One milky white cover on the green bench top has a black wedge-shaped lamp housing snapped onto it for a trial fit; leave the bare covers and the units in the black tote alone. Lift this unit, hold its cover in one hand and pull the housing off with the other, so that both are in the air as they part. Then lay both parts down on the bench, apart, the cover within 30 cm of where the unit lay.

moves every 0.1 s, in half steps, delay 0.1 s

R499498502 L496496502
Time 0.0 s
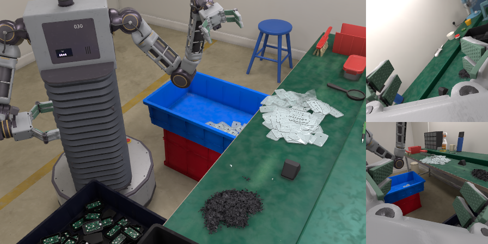C537 R385694516592507538534535412112e295730579 L536634562532507405410533472112e497724643

L501504498500498500500
R496496502 L506514492500496503500
R496496502 L516534482502492507500
L527554470504488511500
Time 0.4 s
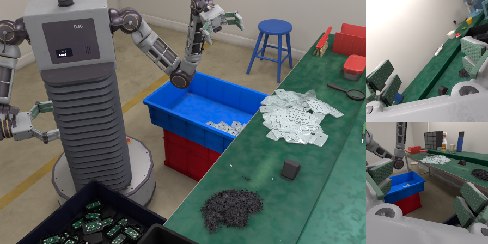C537 R384694516592507538534535412112e294730579 L537636561534508406410531470112e496725643

L537570460508484513500
L542580457508482516500
L541584455508480516500
L542584454508480516500e475516487
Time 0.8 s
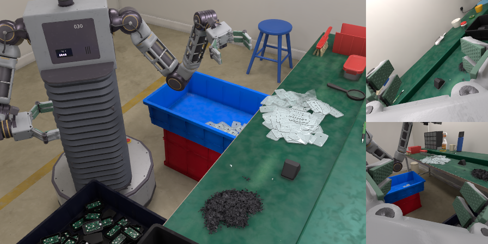C537 R384694516592507538534535412112e294730579 L546653552543517411411524461112e491729644

L542584454508480516500e478512479
L542584454508480516500e482510477
L542586454508480516500e485506474
L543584455508480516500e485502469
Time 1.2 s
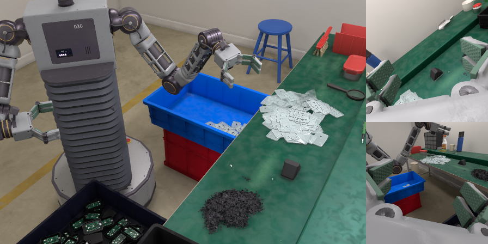C537 R384694516592507538534535412112e294730579 L556672541553528420415515449112e487732641

L538576459506482515500e502494484
L535566463506484512500e541476523
L531558468506486512500e573456549
L533560469506486512500e583440552
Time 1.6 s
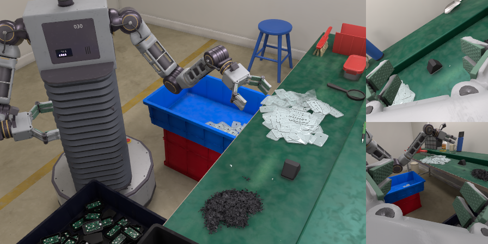C537 R384694516592507538534535412112e294730580 L565689532560538429421510439112e489730640

L534564468506486512500e578432536
L536568465506484515490e568430513
L540576460506482515500e557434487
L542578457508482516500e543442465
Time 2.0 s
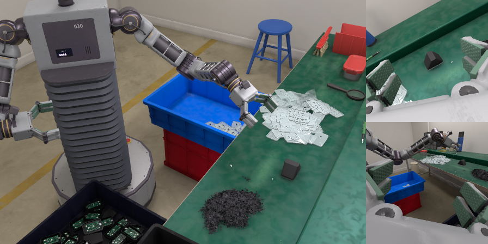C537 R384694516592507538534535412112e294730580 L573704523563547438428505431109e504717648

L542580457508482516500e527454447
L541574461506482515500e513464435
L537570463506484515500e501472428
L532558467505486514500e495476429
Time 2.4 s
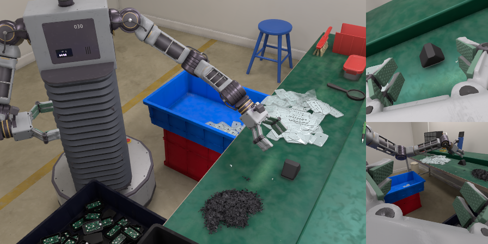C537 R385694516592507538534535412112e294730579 L582723514565558450438502421102e511707638

L521540476503490510500e493482442
L512522487502494504500e493490460
L504504495500496503500e495494476
hold
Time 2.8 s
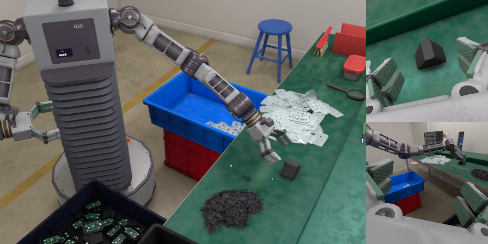C537 R384694516592507538534535412112e294730580 L587732509565563456444500417102e510703627

hold
L499496502
R499498502
L500498500
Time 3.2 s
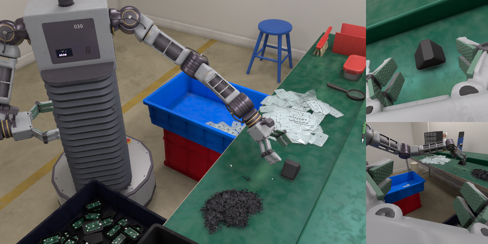C537 R384694516592507538534535412112e294730580 L587732509564563457444500417102e510703626

L505504496502500501500e500488483
L516516489502500504500e503476470
L529526484504500505500e499468452
L535534479504498505500e489466437
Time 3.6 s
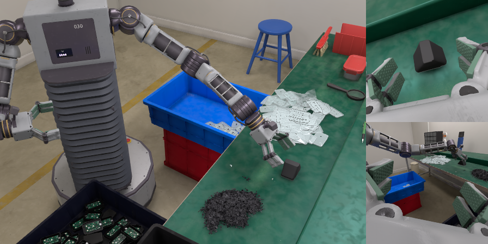C537 R384694516592507538534535412112e294730580 L590735507563565458444500417102e510700624

L534534478502498504500e482464430
L529530481e478466432
R496496502 L520516487e481472446
L511508496e483482462
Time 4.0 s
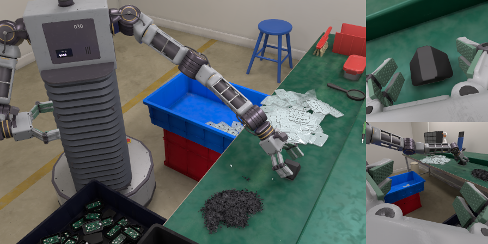C537 R385694516592507538534535412112e294730580 L598744502562568459445500416102e508693611

hold
hold
hold
L498494503500500500460
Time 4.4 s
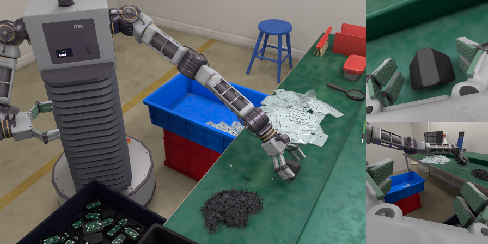C537 R384694516592507538534535412112e294730580 L599745501562567459445500417102e506691608

L498494503500500500460
L496494502500500500460
L496496502500500500460
L496496502500500500490
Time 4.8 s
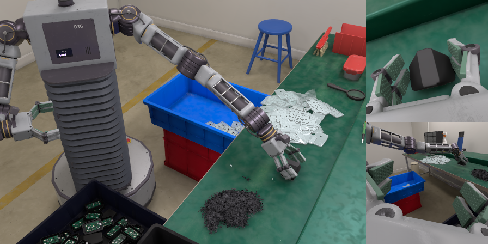C537 R384694516592507538534535412112e294730580 L599745501561568459445500417079e506691607

L496496502500500500490
L495496504500500500490
hold
hold
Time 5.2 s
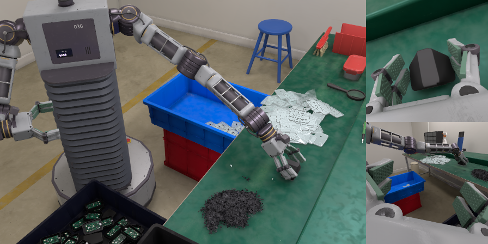C537 R384694516592507538534535412112e294730580 L599745501561567459445500417079e506691607

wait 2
L495486504
L491476506e508492509
L480460507498502503500e523490527
L466450512497504510500
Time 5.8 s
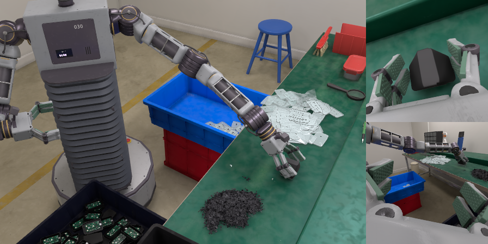C537 R384694516592507538534535412112e294730580 L598742502561568459445500417079e508691609

R504498505500502500500 L445442517497508520500
R512502507501504498500 L431440519497512528500
R529506511502508497500 L420444520496514532500
R545510516504512495500 L413450523495514534500
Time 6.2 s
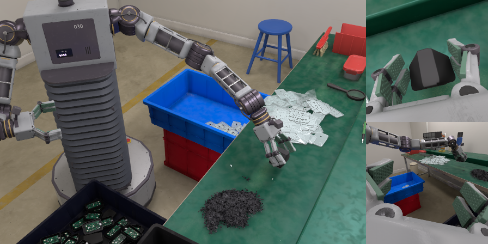C537 R387694517593506536532535412112e295731580 L586731505548575454440489420079e515689622

R560512520505514494500 L408458524497514535500
R568514523506516492500 L407464525495514536500
R569516524506518492500e537526540 L402472524495514536500
R569516524506518492500e539526541 L401476526495514536500
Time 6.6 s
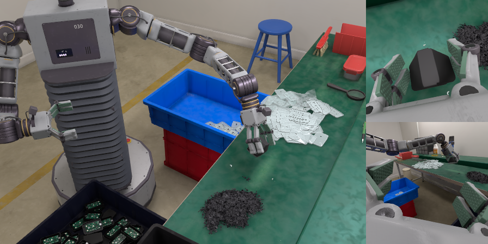C537 R401698521596501526524537410112e299736587 L566723510523582448438471427079e520687634

R569514524506518492500e537522540 L401476526495514536500
R569516521506518492500e537520540 L401476526495514536500
R569516521505518494500e540518540 L401476526495516536500
R568516523505518494500 L401478526495516536500
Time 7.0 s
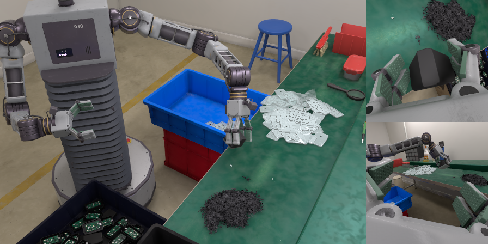C537 R417702526599495514515540409112e307741597 L545720515496583444441453434079e522685643

R569516524506518492500 L401476526495514536500
R569516524506516492500 L401476526495514536500
R571516522506516492500 L401476526494514535500
R564514520505516494500e517502518 L409478525495514534500
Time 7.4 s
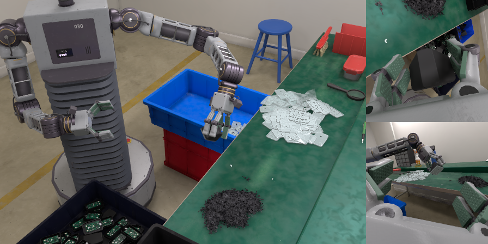C537 R432706531599489501506543410112e315744606 L523716520469577444449437442079e523683651

R539508514502512497500e486498489 L442484517496508522500
R511502506501504498500e469494472 L478490506
Re466492465 L494492501499502502500
Re467490463
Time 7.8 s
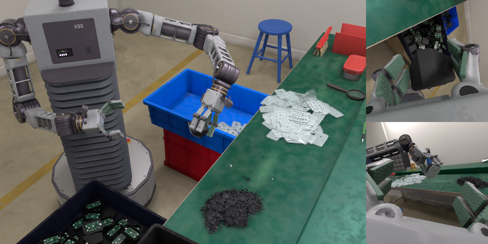C537 R440708533599486494501545410112e314744606 L513714523457571444454429446079e523683655

Re469488465
R498496503e471486466 L499496502
R510498507501502498476e480488470 L484492505499502504500
R538506513504508495500e508496489 L445486517498506519500
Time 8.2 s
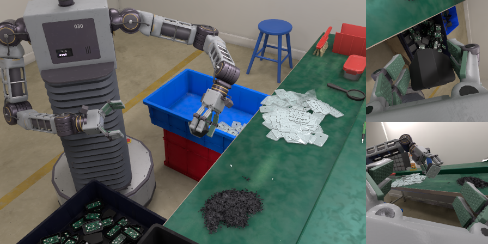C537 R440708533599487494501545411112e307742599 L513714523457571444454429446079e523683654

R560514520505514494500e540506510 L414482526496510529500
R571512522505516494500e556510522 L404478528495514534500
R570508517505514496500e557504510 L410478528496514532500
R570500507502510497500e548492483 L423480520495512526500
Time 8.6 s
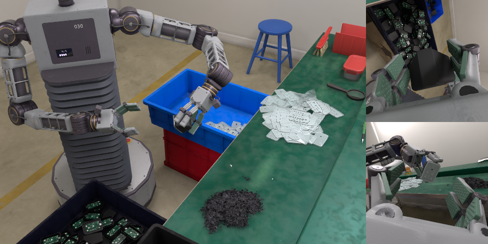C537 R453711537597483484494548412088e313742599 L496711528439558447466420451079e523685658

R566494499502506497500e549486471 L442486514497508520500
R559490494e549484471 L466490509498504513500
R549488494e541482471 L485492506498502506500
R534490495 L494494505
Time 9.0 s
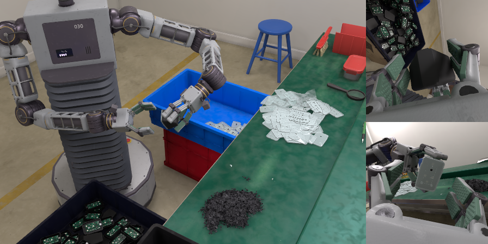C537 R467711536596482480492549413088e323740596 L486709530429549449474415454079e521689660

R518492496
hold
hold
hold
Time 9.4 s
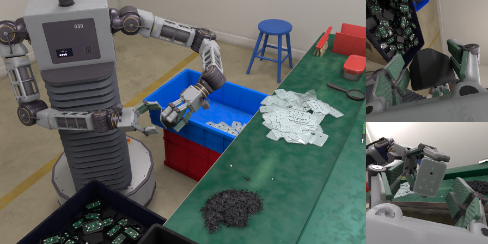C537 R471710535596482480492549413088e327738593 L485709530429548449475415454079e521690660

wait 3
R496494502 L496494502
L495492504
hold
hold
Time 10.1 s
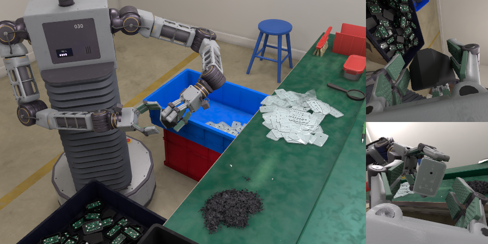C537 R471710535596482480492549413088e327738592 L485708530429549449474415454079e521689660

hold
R498496503
R498494503e495494484
Re489490472
Re489488472 L499496502
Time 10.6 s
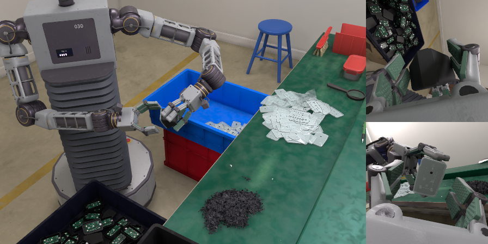C537 R471710536596482480492549413088e326738591 L485708530429549449475415454079e521689660

R499498502e496490479
R504496501
R510498500
R515496496498502499500
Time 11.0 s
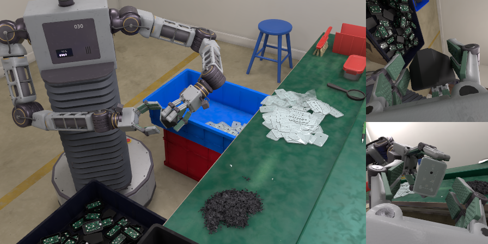C537 R472710535596482480492549413088e324736587 L485708530429549449474415454079e521689660

R517496498
R512498497
R507496498
hold
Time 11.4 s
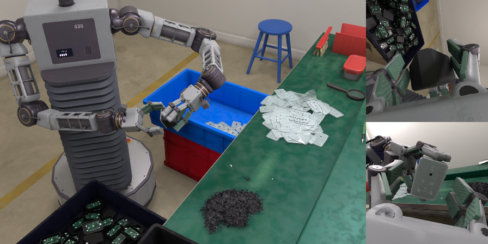C537 R475710534596481480491549413088e329736589 L485708530429549449475415454079e521689660

hold
hold
R497496500500500500460
R497496500500500500460
R497498500500500500460
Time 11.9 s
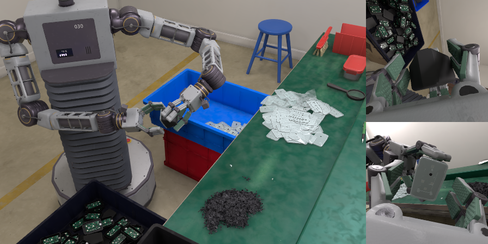C537 R476710534596481480491549413086e330736588 L485708530429549449474415454079e521689660

R498496503500500500460
R498496503500500500460
R498494503498500499490
R498496503500500497490
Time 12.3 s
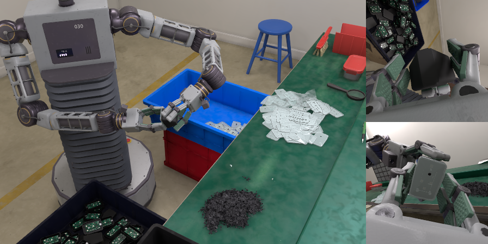C537 R475710534596482479491549413053e329736588 L485708531429549449474415454079e521689660

R498496503501498498490
hold
R498494503
hold
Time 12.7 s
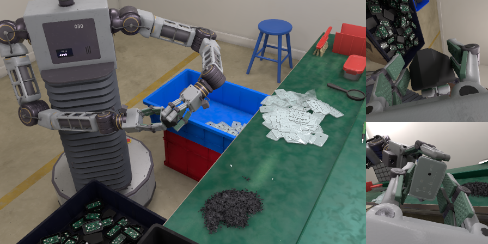C537 R476710534596481480491549413053e330736589 L485708530429549449474415454079e521689660

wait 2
R495496504 L499496502
R492496504 L502496501
R489496504 L507496500
R484498505 L514494498
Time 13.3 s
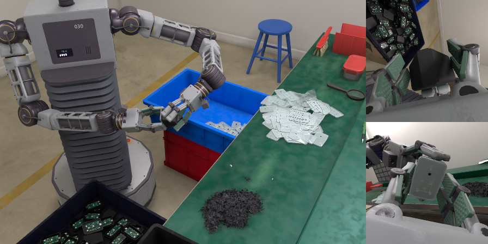C537 R475710534596481479491549413053e330736589 L485708531429549449474415454079e521689660

R478498506 L518492496
R475498507498500499500 L524490495
R474498508 L521490498
R485498504 L513494500
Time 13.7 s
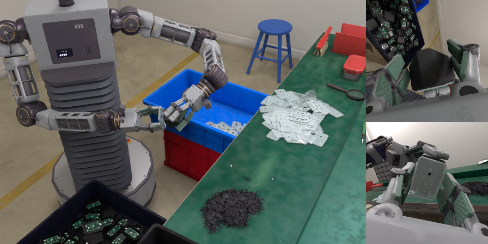C537 R472711535596481480491548413053e326737590 L488708530429549449475415454079e521689659

R489498502 L521492498
L528490496
L525492496
L518492499
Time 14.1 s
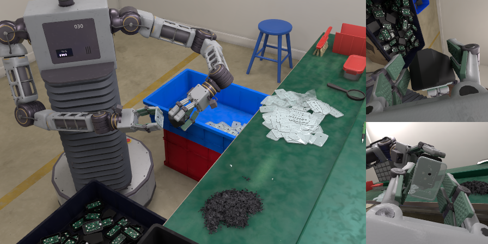C537 R471711535596481480491548413053e325737590 L493707529429548449475415454079e521689658

L509494502
L502494501
hold
hold
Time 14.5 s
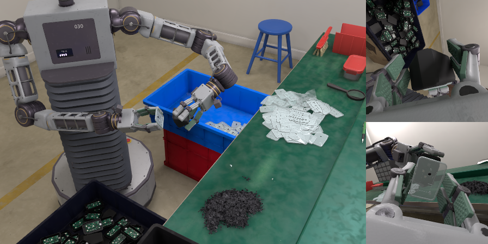C537 R471711535596481480491549413053e325737590 L496706528429549449475415454079e521689657

L510500500501500496500
L525502496500498490500
L549508491499496482500
L570514487500494473500
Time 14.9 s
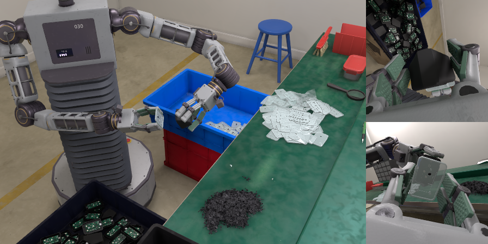C537 R471711535596481480491549413053e325737590 L500707527432552448471416454079e521689656

L586516484499492467500
R496496502 L595516483499492464500
L596518482499492462500
L596518482499492462500
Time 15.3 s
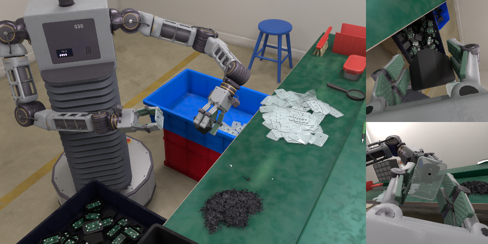C537 R471711535596481479491549413053e325737590 L520711523449566445454425453079e523685652

L596518482499490462500
L596518482499490462500
L596518482499492462500
L598516483499492462500
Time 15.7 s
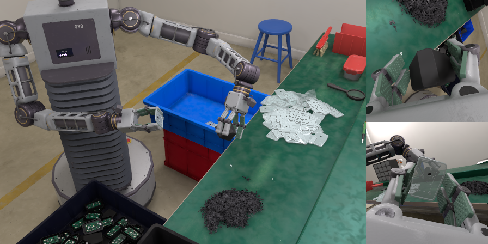C537 R471711535596481479491549413053e325737590 L541716519472577442438440450079e523684647

L598516483499490462500
L596518482499490462500
L597518480499492462500
L597518480499492462500
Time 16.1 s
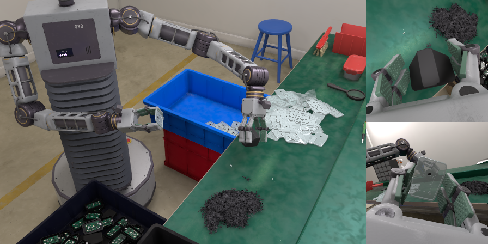C537 R471711535596481479491548413053e325737590 L563721515498581441426459446079e522685640

L593522482499490462500
L590528482497490460500
L588536483497492460500
L584544485499492462500
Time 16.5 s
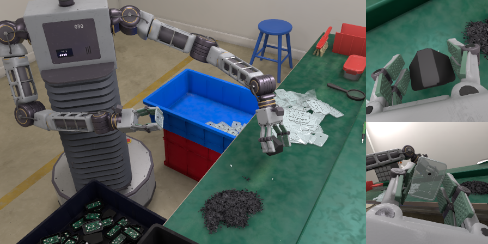C537 R471711535596481479491549413053e325737590 L585727510523577441421479442079e520686632

L574548485499492464500
L560548487498492469500
L538544493498494479500
L520538497500498487500
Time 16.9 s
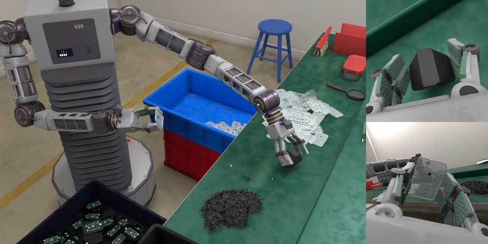C537 R471711535596481479491549413053e325737590 L600738507543570442421497438079e515689622

L506528502
L498520503
L495512504
L496504502
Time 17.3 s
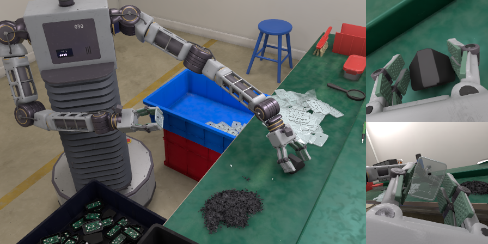C537 R471711535596481480491548413053e325738590 L602745507546568442421500438079e513691618

L496500502
hold
hold
L496500502500500500523
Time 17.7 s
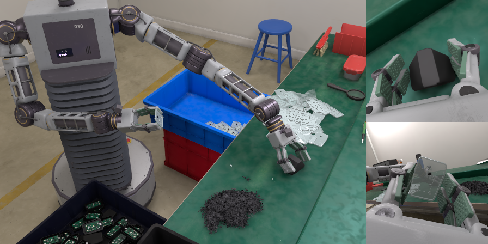C537 R471711535596481480491549413053e325737590 L602745507546568442422500438079e512691617

hold
hold
hold
hold
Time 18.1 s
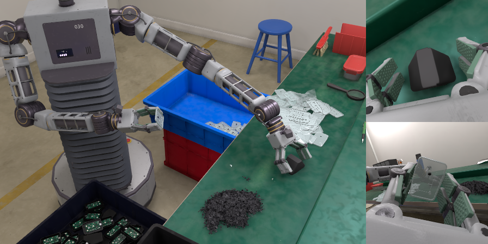C537 R471711535596481480491549413053e325738590 L602746506545568442422500438102e512691617

hold
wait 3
L495494504
L492492504
hold
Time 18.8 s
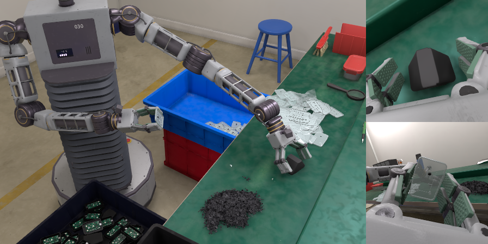C537 R471711535596481480491549413053e325738590 L602746506545568442422500438102e512691617

hold
hold
hold
L493486510
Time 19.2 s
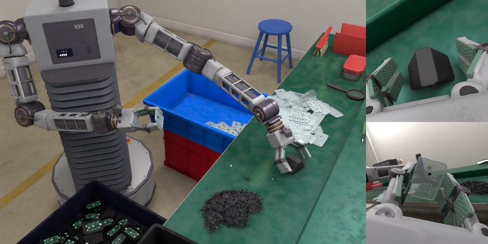C537 R471711535596481480491549413053e325738590 L602746507545568442422500438102e512691618

L486478515
L475466524500500503500
L461458529501502508500
L450446527502506517500e518492546
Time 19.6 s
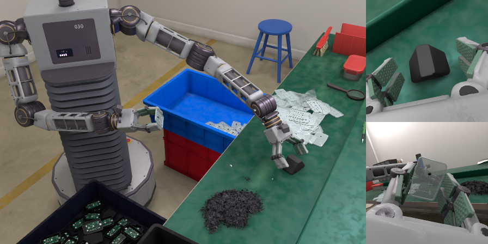C537 R471711535596481480491548413053e325738590 L598741510545569443422499438102e515691625

L437442521504508525500
L431442516506510532500
L428442514507512535500
L425442514505512536500
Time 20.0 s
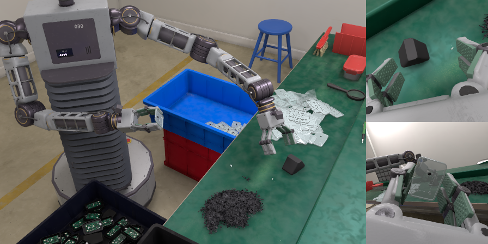C537 R471711535596481480491549413053e325738590 L585730514527577443420486442102e520688635

L422446514507512538500
L418454516507514538500
L414464518505514536500
L410472520507512535500
